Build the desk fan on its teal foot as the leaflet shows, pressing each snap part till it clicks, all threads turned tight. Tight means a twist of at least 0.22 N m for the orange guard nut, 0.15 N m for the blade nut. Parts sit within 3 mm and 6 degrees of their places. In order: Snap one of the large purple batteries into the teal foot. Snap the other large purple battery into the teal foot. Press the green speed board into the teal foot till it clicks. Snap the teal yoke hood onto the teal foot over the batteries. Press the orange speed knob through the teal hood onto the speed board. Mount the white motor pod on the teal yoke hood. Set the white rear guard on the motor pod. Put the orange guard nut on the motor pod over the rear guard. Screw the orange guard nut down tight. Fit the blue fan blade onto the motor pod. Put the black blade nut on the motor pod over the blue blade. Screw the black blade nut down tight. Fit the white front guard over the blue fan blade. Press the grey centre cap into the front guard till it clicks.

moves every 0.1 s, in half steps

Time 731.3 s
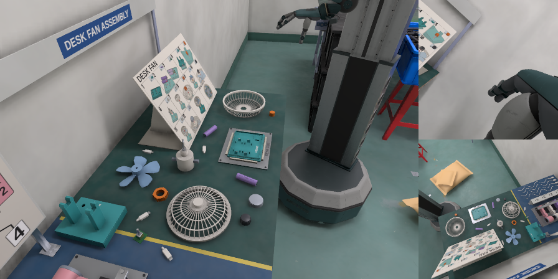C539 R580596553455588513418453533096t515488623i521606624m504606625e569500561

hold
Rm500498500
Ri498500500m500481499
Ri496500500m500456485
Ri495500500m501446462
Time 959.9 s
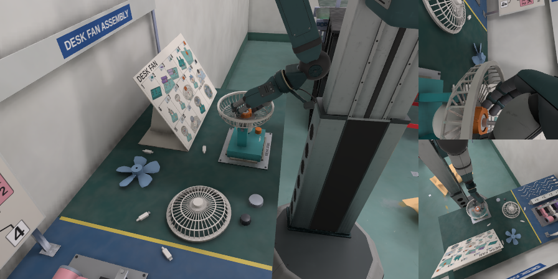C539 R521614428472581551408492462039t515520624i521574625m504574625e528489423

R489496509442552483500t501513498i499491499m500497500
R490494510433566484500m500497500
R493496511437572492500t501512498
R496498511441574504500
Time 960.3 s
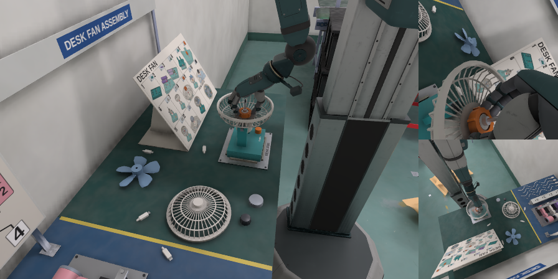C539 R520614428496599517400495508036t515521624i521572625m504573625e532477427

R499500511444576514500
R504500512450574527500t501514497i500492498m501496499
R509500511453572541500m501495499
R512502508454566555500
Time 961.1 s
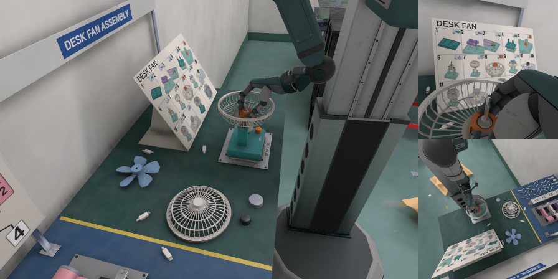C539 R521613429445580476444486582030t515524624i521566624m505573625e532497434

R501500502500500500500
R500500500500500500500
hold
hold
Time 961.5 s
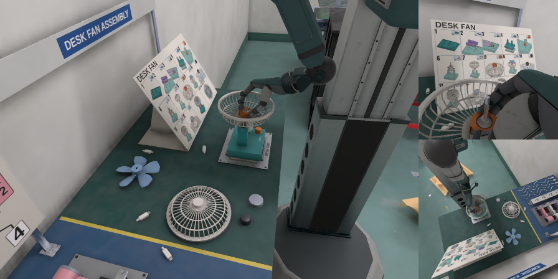C539 R521613429444579476444486582030t516524624i521566624m505573625e532498434

hold
R500500500500500500500
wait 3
Ri500499500
Rt500506499m500497499
Rt500499500i500501500m500501500
Rt500498500i500503500m500502500
Rt500496500i500505500m500504500
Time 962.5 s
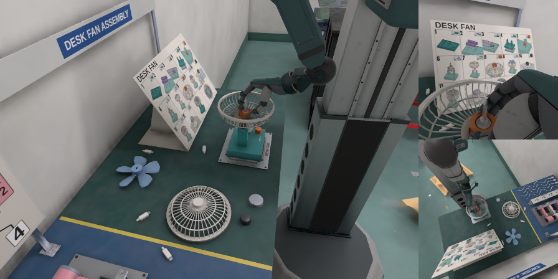C539 R521613429444579475445486582034t516521625i522567624m505574626e532498434

Rt499493500i500510501m500506500
Rt499493500i500512501m500504500
Ri500507501
Rt500499500
hold
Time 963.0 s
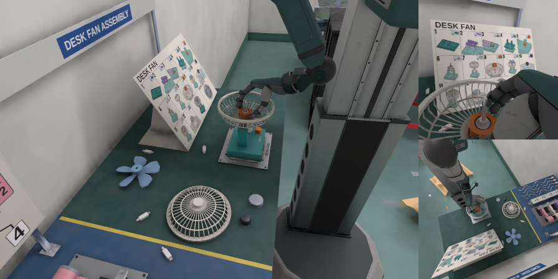C539 R521613429444579476444486582049t515515624i522578626m505579626e532498434

hold
R494500499512486480500m499499500
R489498499529462450500
R486496496541442439500
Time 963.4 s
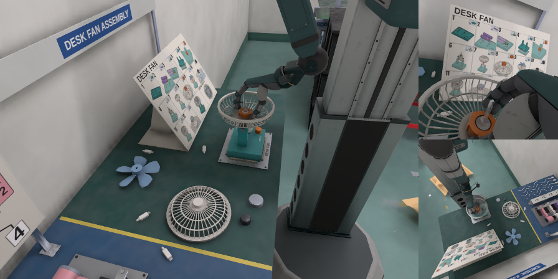C539 R520614429468593480428489568048t515515625i522578626m504578626e532489433

R489498493546432445500
R494498492547430459500
R495498491550428473500
R498500488553426486500
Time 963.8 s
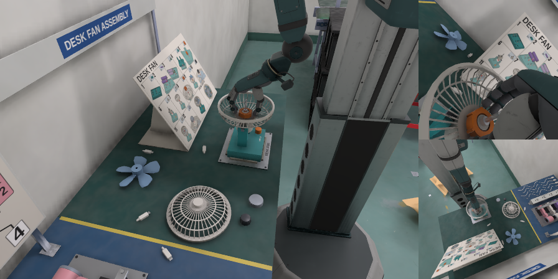C539 R520614429497600509402495519048t515515625i522578626m504578626e532476429

R503500487559426496500
R506502488563430508500
R508504488569434519500
R508504491554452518500
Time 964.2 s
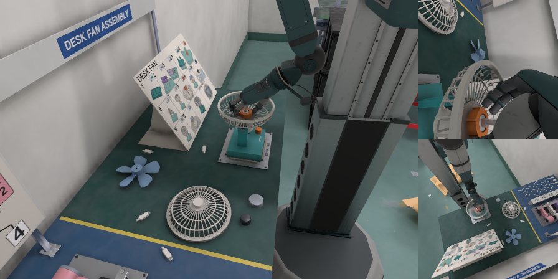C539 R521614428475584548406492466048t515515625i522578626m504578626e529485424

R503502495525480508500
hold
R501500502501500502500
hold
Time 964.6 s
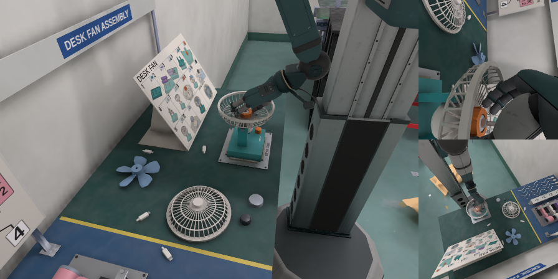C539 R521613428471580552408492460048t515515625i522578626m504578626e528489423

hold
Rt500501500i500498500m500498500
Rt500512500i500489500m500489500
R499502498t500505499i499497499m500498499
Rt500508499i499496499m500499499
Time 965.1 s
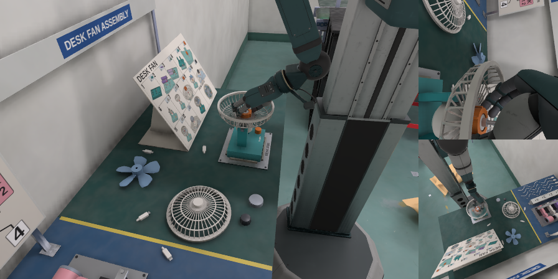C539 R521614428471580552408492461038t515519625i521572626m504571625e528489423

R497500500495504497500t501512498i499495499m500500499
R494498505468526490500t501512498i500495499
R491496508442552483500t502514498i500493499m501496500
R490494510433566484500i500492499m501496500
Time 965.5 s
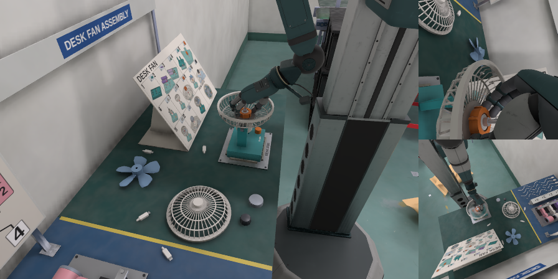C539 R520614428486592537402492481036t514520624i521572625m504572625e530482424

R493496511437572492500
R496498511440574502500t503514497m500497499
R499498511444576514500
R503500510450574527500
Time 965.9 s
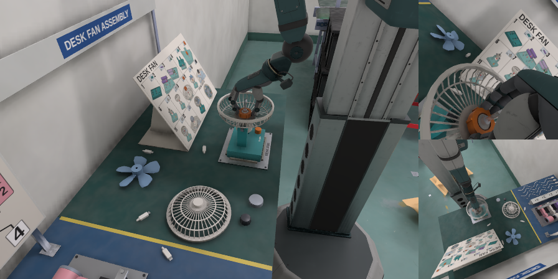C539 R520614429494600497407496537036t514521624i521571626m504571625e532476429

R509500508453570541500
R511502507454566555500
R512502506459558561500
R511502504474534541500
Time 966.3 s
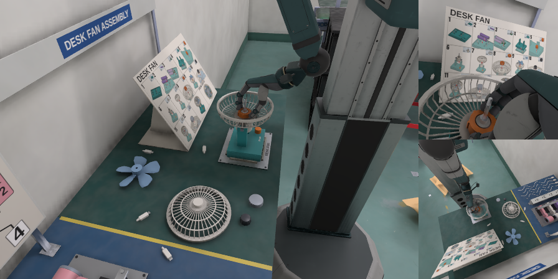C539 R520613429452585476439488578034t515522624i521568625m504572625e532493434

R504502502491512518500t502514498m500494499
hold
hold
Rt501510498i500497499m500495499
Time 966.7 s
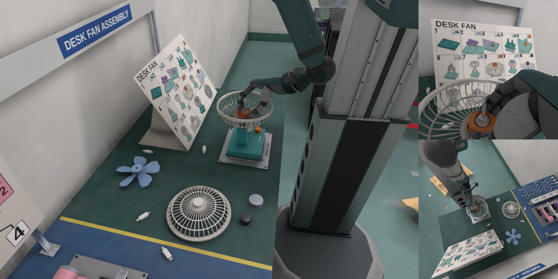C539 R521613429445580475444487582033t515522625i521567625m504572625e532497434

Rt500503500i500499500m500498500
Rt500499500i500501500m500501500
Rt500497500i500504500m500504500
Rt500496499i500506500m500506499
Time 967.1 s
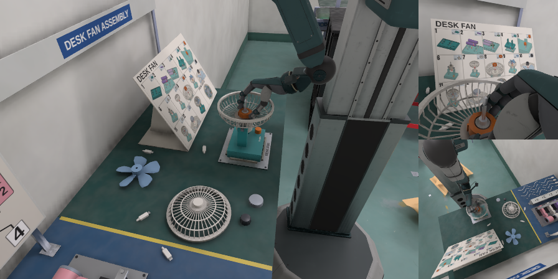C539 R521613429445580475444487582039t515518625i521570625m504575625e532497434

Rt500495499i500509500m500505500
hold
Rt500498500i500505500
R500500500503496495500t500500501
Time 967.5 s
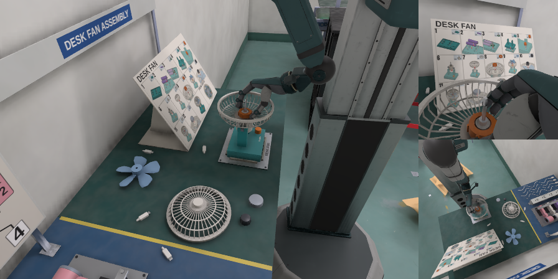C539 R521613429445580476444487582049t515514624i521578625m504578625e532497434

R493500498519476469500
R487498497534454444500
R488496494543438442500t500501500
R492498491545432451500
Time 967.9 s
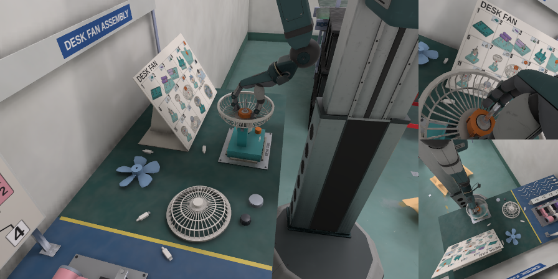C539 R520614429479597485419492559048t515515625i521578625m504579625e532482432

R495498491548428464500
R497498490551426477500
R500500490555426492500
R503502487559428503500
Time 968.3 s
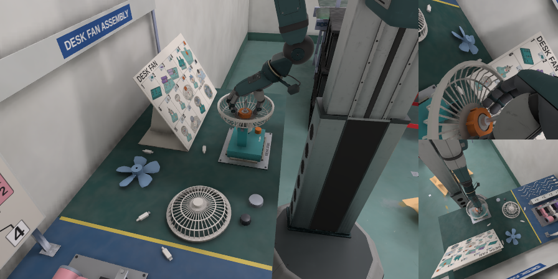C539 R520614429496598518400495506048t515516625i521578625m504579625e532477427

R506504488565430514500
R508504488565438520500
R508502494543464514500
hold
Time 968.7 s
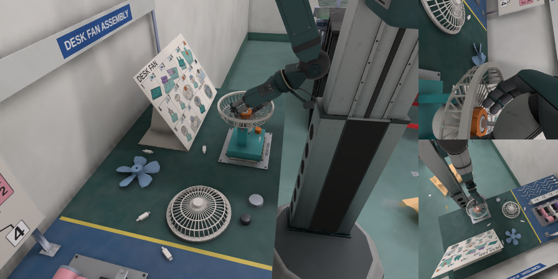C539 R521613428471581551408492461048t515516625i521578625m504579625e528488422

R500502500503498500500
hold
R500500500
Rt500506500i500495501m500494500
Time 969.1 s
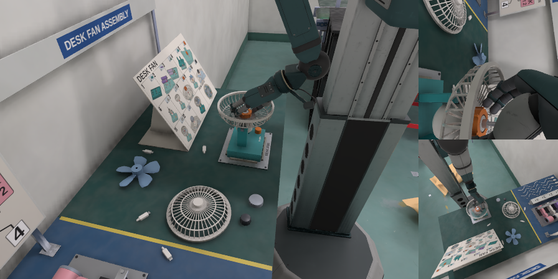C539 R520614428471581552408493460047t515516625i521578625m504578625e528489422

R500498500500500503500t500502500i500499501m500499500
Rt500506499i500497500m500498500
Rt500510498i500495499m500498499
R498500501493504498500t501513497i500493498m500496499
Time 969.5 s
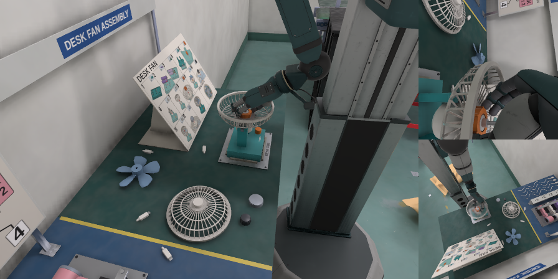C539 R521614428471581551408492461038t515520624i521573625m504574625e528489422

R494498505468526490500t501512498
R491496508444552481500t501513498i500494499m500497500
R490494510432566483500i500494499
R493496511437572492500i499493499m501497500
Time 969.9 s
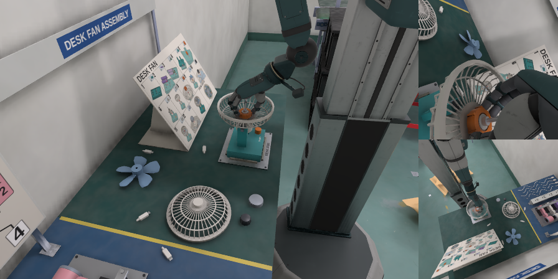C539 R520614428494598521400494501034t514523624i521571625m504573625e531479426

R496498511441574504500t502512498
R500498510444574514500m501495499
R505498509450572527500i500494499m500495499
R508500509455568536500
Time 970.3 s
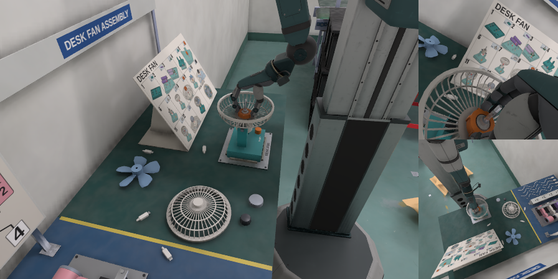C539 R520613429482597486417493555034t514522624i521571625m504573625e532479431

R508500507466550535500
R507502502480532529500
R506502501485522525500t503514497m500493498
R504502502486520524500
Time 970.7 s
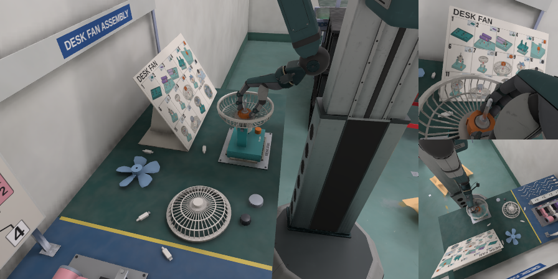C539 R521613429458588477435488575032t514524624i521567624m504574625e532489433

R504504502486520524500
R504502502486518521500
R503502500490510513500
R500500500497504505500
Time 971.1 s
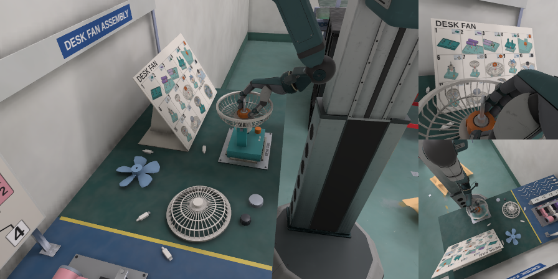C539 R521613429445580475444487582030t515525624i521568624m503572625e532497434

R500500500
hold
Rt502509498m501495499
Rt501503500i500499500m500498500
Rt500499500i500501500m500501500
Rt500497500i500504500m500504500
Rt500495500i500506500m500506500
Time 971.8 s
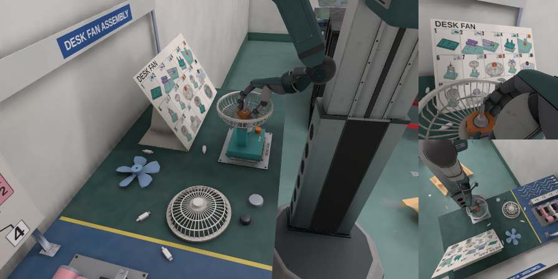C539 R521613429445580475444487582036t514522624i521570624m503575625e532497434

Rt500492500i500507501m500508500
Rt501493500i500506501m500503500
Rm501500500
R498500501503496495500t501499500i500502500
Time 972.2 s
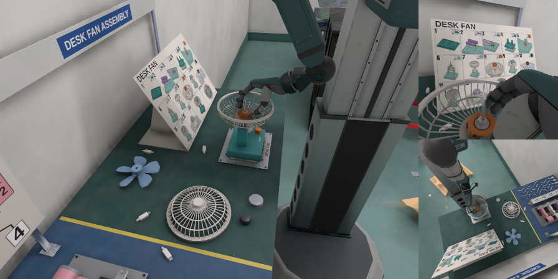C539 R521613429445580475444487582049t515514624i521577625m504579625e532497434

R492500499520476471500t500501500
R487498497536454445500i500501500
R489496493543438442500
R492496491545432451500
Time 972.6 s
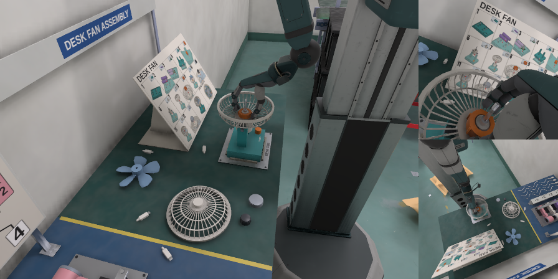C539 R520614429483598488416492553048t515515624i521578625m504579625e532482432

R494498492548428464500
R495498491551426477500
R498500488556426490500
R504502486560428501500
